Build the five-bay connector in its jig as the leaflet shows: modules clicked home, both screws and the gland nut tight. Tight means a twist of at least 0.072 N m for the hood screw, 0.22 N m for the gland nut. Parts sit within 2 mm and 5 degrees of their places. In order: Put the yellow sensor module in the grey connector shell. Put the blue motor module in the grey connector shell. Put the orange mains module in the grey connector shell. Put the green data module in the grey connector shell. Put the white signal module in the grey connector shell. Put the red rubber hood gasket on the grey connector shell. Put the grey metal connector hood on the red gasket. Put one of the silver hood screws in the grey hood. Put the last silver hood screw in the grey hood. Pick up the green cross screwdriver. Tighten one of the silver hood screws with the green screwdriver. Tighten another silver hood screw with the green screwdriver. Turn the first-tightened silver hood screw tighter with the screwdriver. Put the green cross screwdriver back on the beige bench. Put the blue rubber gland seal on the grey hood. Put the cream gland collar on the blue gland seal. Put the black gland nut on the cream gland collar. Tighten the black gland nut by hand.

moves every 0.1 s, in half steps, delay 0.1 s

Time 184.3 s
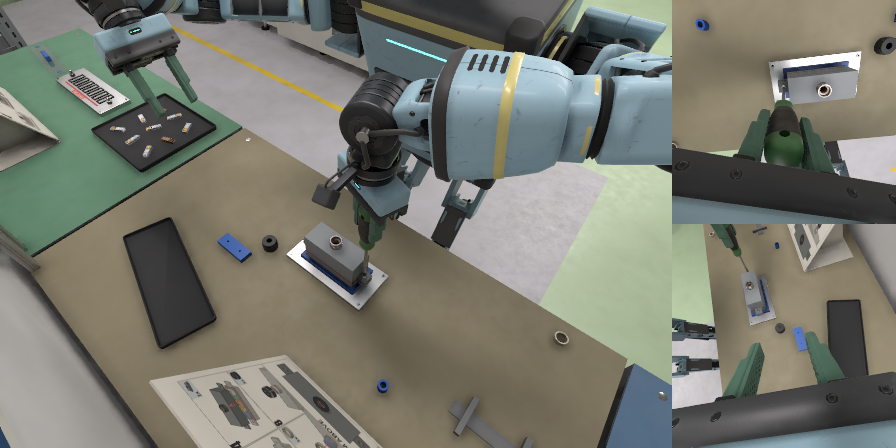C552 R432586381546575453429500429049e422578474 L509615338500600501450499586033e580543313

hold
hold
hold
L500502500499532502500
L500504500499564502500
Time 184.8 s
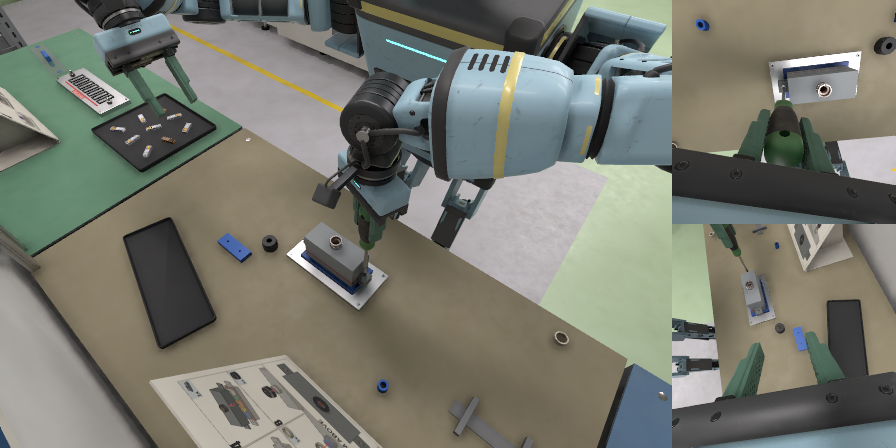C552 R432586381546575453429500429049e422578474 L509615338500600501450499586033e580543313

L499504502500576500500e496514495
L499504502500578500500
L499504502500578500500
L499504502500578500500e499514495
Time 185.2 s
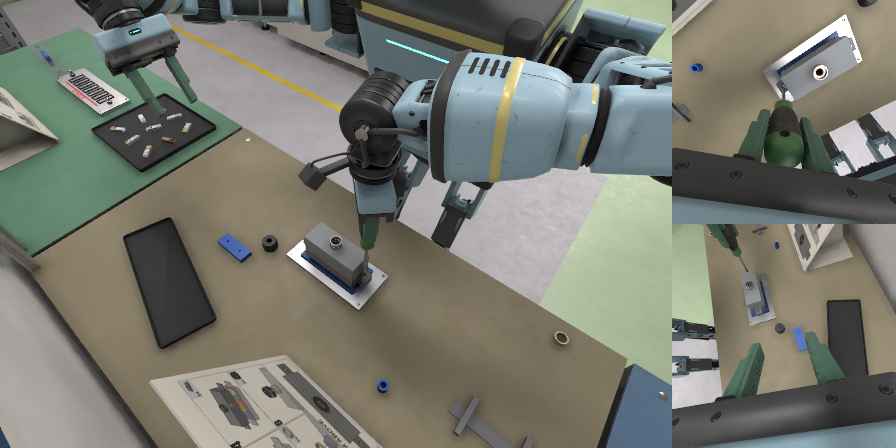C552 R432586381546575453429500429049e422578474 L509615339500600500500500600033e580546312

L500504500502578501500
L502504501502578501500
L501504503502578501500e501516494
L501504503500578500500
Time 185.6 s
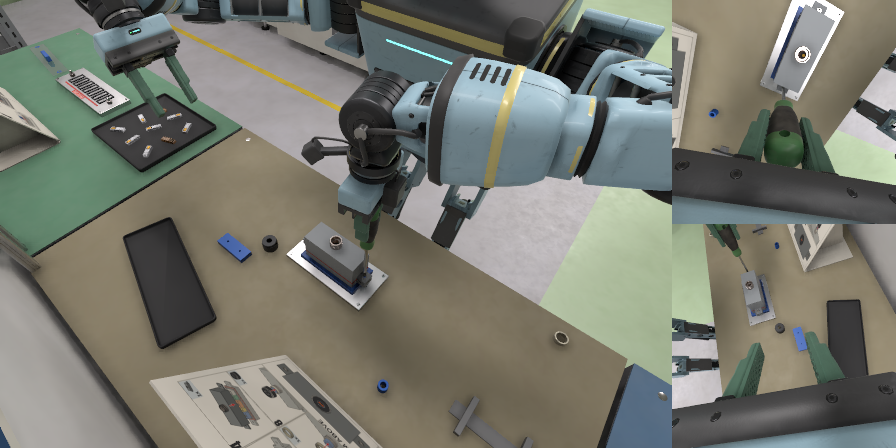C552 R432586381546575453429500429049e422578474 L510615339500600500555500584033e580550310

L501502503500578500500
L502502501502578501500e500514496
L502502501503578499500
L502502501502578501500
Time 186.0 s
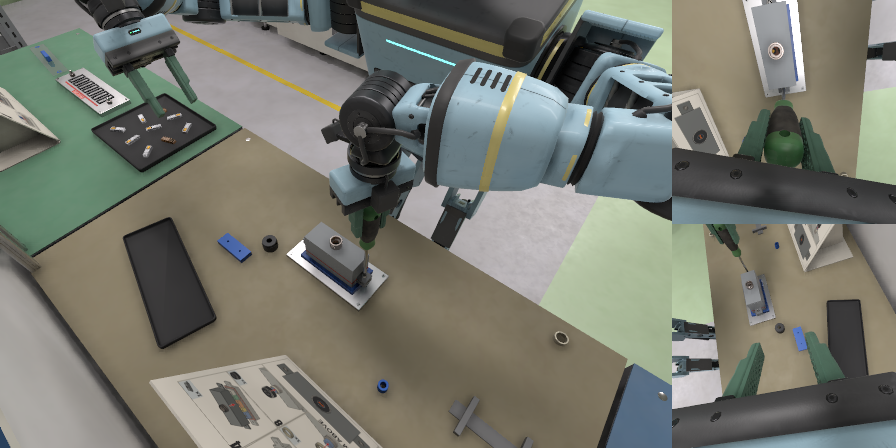C552 R432586381546575453429500429049e422578474 L510615339500600499592500539033e580553309

L503502502502578501500e505510496
L502502501503578499500
L502502501501576498500
L502502501501576498500
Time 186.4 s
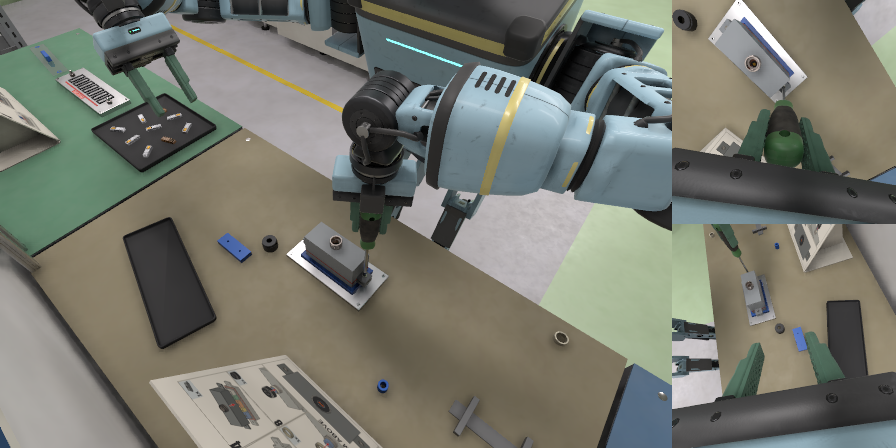C552 R432585380546575453429499429049e422578474 L510615339500600499598500481033e580555308

L504502500501578498500e502510497
L504502500503578499500
L503502499501578498500
L503502499501578498500e499512497
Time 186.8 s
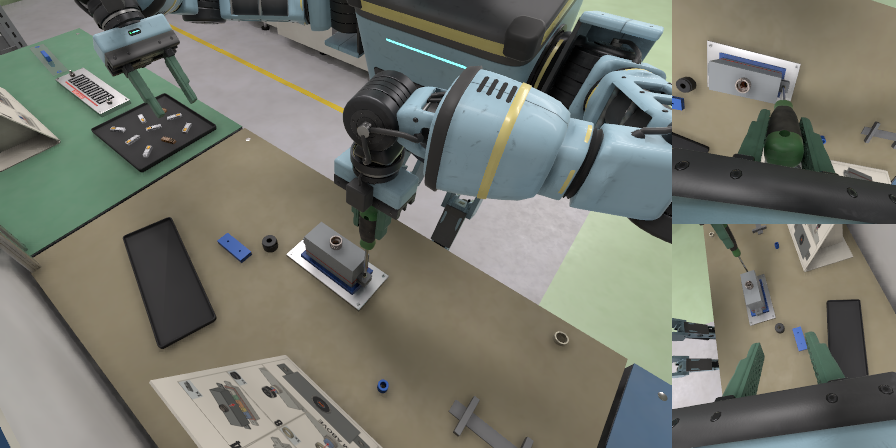C552 R432586381546575453429500429049e422578474 L510615339499600499572500430033e581558308

L504502498501578498500
L504502498501578498500e501506498
L502502497501578498500
L501502498499572497500
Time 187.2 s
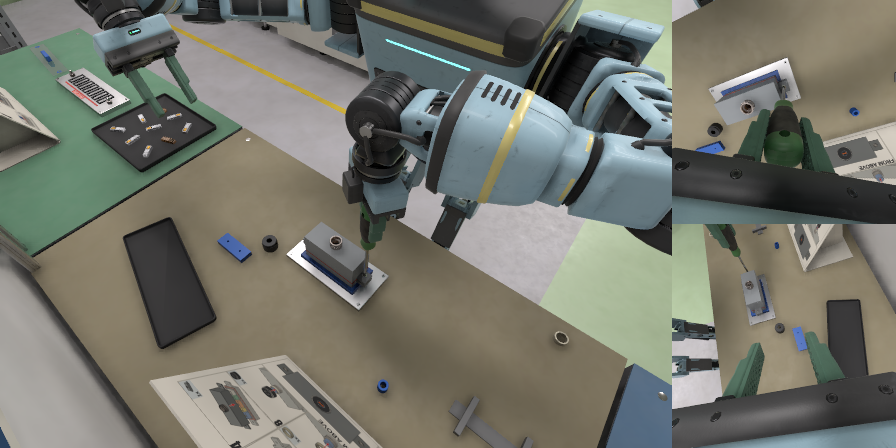C552 R432586381546575453429500429049e422578474 L511615339499600499521500402033e581560307

L500500500500476500500e499494502
hold
hold
hold
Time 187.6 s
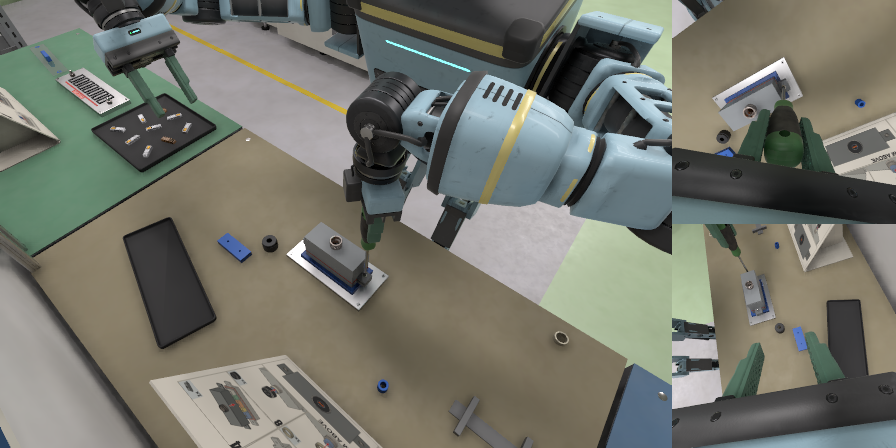C552 R432586381546575453429500429049e422578474 L511615339499600500516500401033e581560307

hold
hold
L500502500500504500500
L500502500500526500500
L499502497500546500500
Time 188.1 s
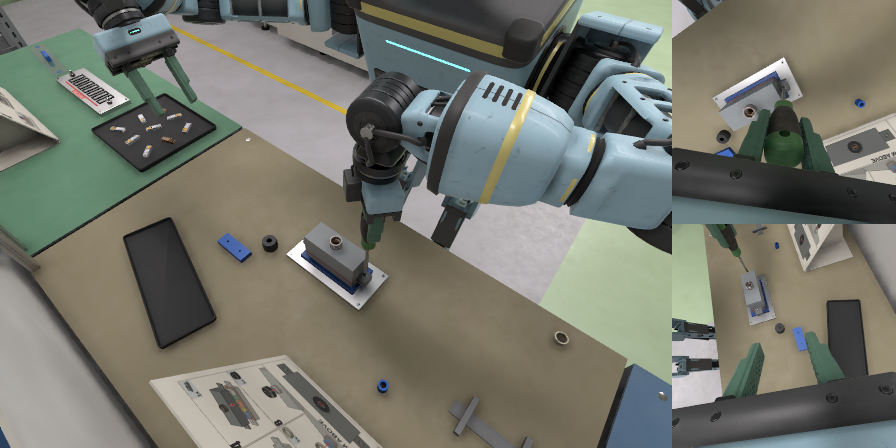C552 R432586381546575453429499429049e422578474 L511615339499600500513500401033e581560307

L499502497500536500500
hold
hold
L500500500500488500500
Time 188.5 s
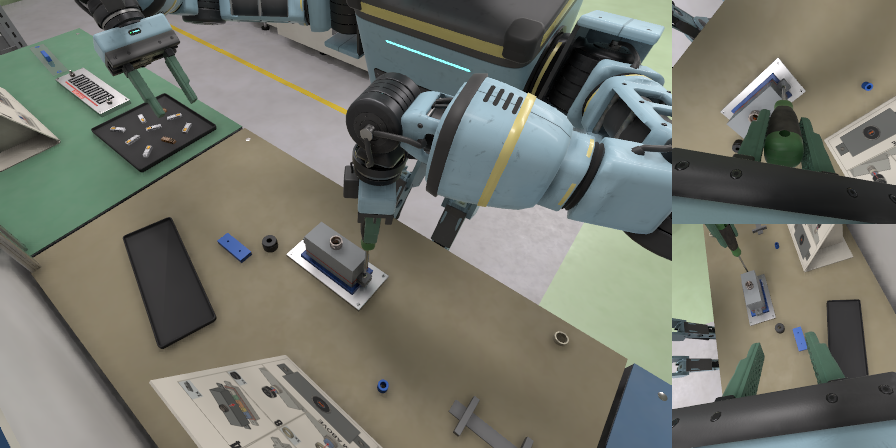C552 R432586381546575453429500429049e422578474 L511615339499600500493500400033e581561307

L500496500500478500500
L500492500500484500500
L500488500
hold
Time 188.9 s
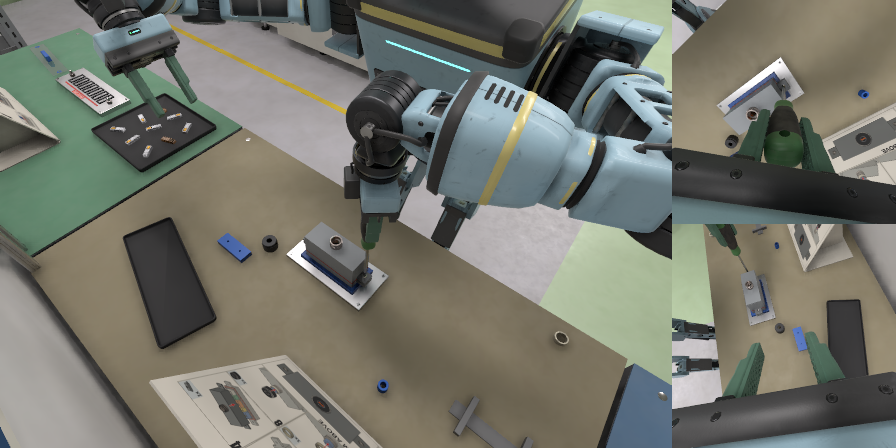C552 R432586380546575453429500429049e422578474 L511614339499600500504500400033e581561307

hold
hold
L499488502
L501472503
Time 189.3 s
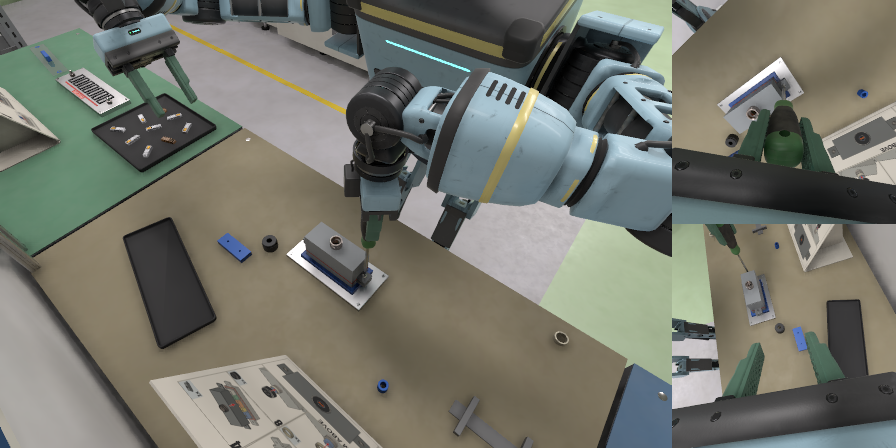C552 R432586380546575453429500429049e422578474 L511614339499600500504500400033e581560307

L502452501e506470506
L500438500500498500500e504462509
L495436504503484502500
L492448507510468503500
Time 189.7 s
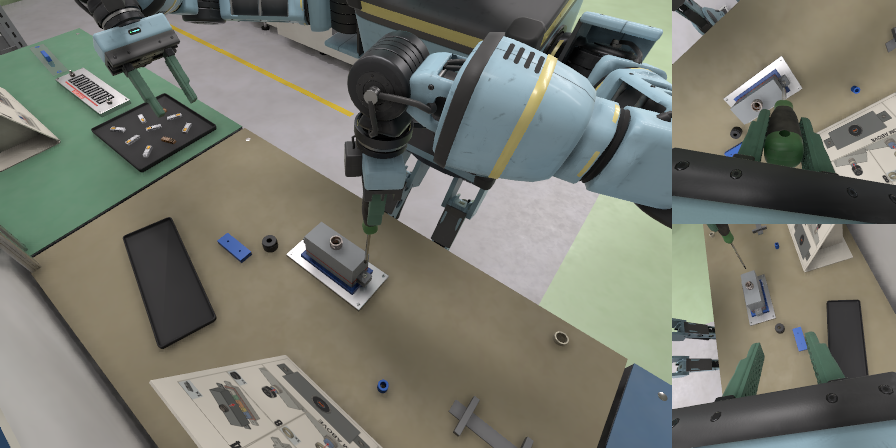C552 R432586381546575453429499429049e422578474 L510602339498600500506501400033e582555308

L484466512518444508500
R503500499 L478482515525424512500e516500496
R516496493 L474492517532412509500e522500494
R533490487 L473496519535410507500e523506493
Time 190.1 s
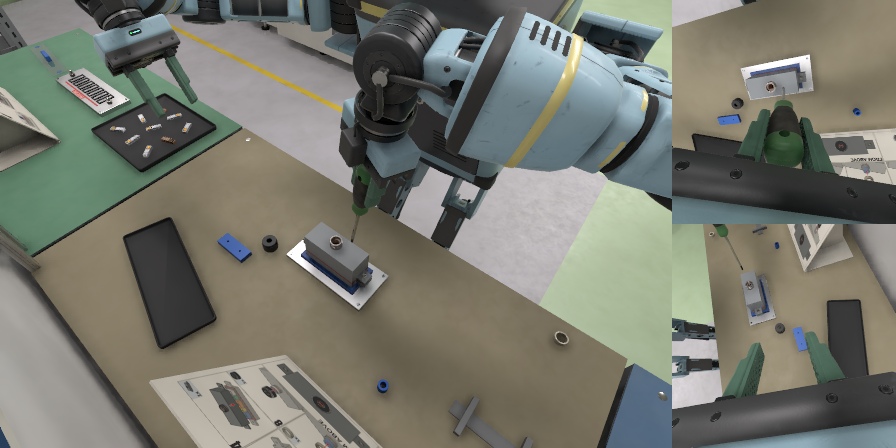C552 R433586380546575453429500430049e422578474 L506596342489599513549517415033e584553308

R560486477 L473498519540410503500e524512491
R581484468 L473500519545410498500e521514492
R596486463 L473498519549410496500e521516492
R601494462 L473500519551414493500e521516492
